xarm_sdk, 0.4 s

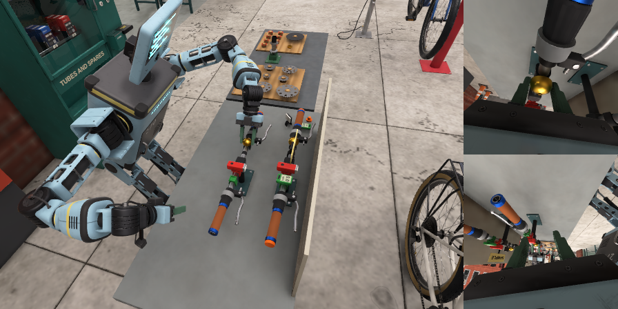R 426 -431 228, 20 70 -69, -96 1 -27, 49. L 551 8 159, 1 -52 -85, 100 1 1, 40. Base. Camera 801 -831 987, -25 65 -72, 95 30 -6
right.set_servo_cartesian([426.2, -431.5, 228.1, -158.6, 42.2, -76.0])
right.set_gripper_position(378)
left.set_servo_cartesian([551.4, 7.7, 158.9, 179.4, 31.3, 90.1])
left.set_gripper_position(312)
base.move(0.0, 0.0, 0.0)

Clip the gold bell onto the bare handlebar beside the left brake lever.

right.set_servo_cartesian([428.2, -431.7, 227.7, -158.7, 42.2, -76.1])
left.set_servo_cartesian([551.3, 8.7, 157.8, 179.5, 31.2, 90.1])
left.set_gripper_position(435)
